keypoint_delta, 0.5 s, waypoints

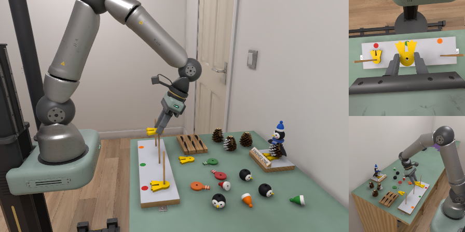R -53 323 742, -46 88 -9, -18 0 98, 33. Base. Camera 485, 0 35 94, 100 0 0

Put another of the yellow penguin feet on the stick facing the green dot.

R500571500498500510502500491 B500500500
